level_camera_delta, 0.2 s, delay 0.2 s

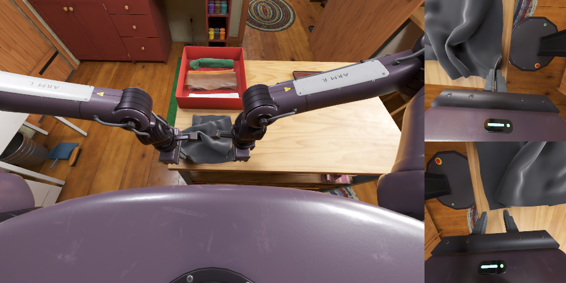R 91 547 230, -5 100 6, 0 -6 100, 36. L -109 541 218, 20 98 6, -5 7 -100, 3. Base. Head 0 63. Camera 602, 1 89 46, 100 -1 0

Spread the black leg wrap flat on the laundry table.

R499501500 L498501500500494499501 B500500500 E500500
